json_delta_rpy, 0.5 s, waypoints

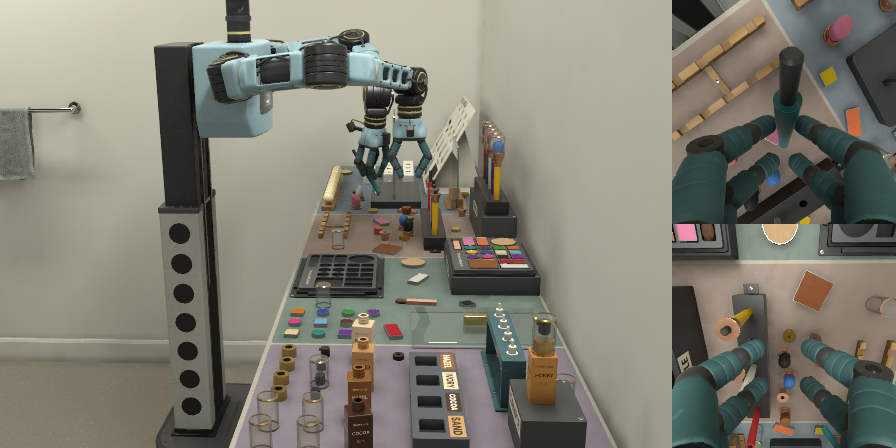R 490 -138 1011, 0 0 -100, -100 -1 0, 28, tips 19 -22 131, 19 22 132, -19 22 131, -19 -22 131. L 391 72 964, -7 16 -98, 57 81 10, 13, tips 19 15 131, 19 -13 131, -19 -11 131, -19 12 131. Base. Camera 450 -2092 1424, -7 96 -27, 100 7 -2

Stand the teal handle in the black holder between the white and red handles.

{"right": {"position": {"x": 0.0, "y": 0.2, "z": 0.0}, "index": {"index_x": 0.0, "index_y": -0.2, "index_z": -0.3}, "middle": {"middle_x": 0.0, "middle_y": -0.3, "middle_z": -0.1}, "ring": {"ring_x": 0.0, "ring_y": 0.2, "ring_z": 0.0}}, "left": {"position": {"x": 13.2, "y": -7.0, "z": 4.4}, "rotation": {"roll": 2.8, "pitch": 4.3, "yaw": -24.1}, "grip": 0.08, "thumb": {"thumb_x": 0.0, "thumb_y": -1.3, "thumb_z": -0.3}, "index": {"index_x": 0.0, "index_y": 2.1, "index_z": -0.2}, "middle": {"middle_x": 0.0, "middle_y": -0.3, "middle_z": 0.1}, "ring": {"ring_x": 0.0, "ring_y": -0.5, "ring_z": 0.1}}}
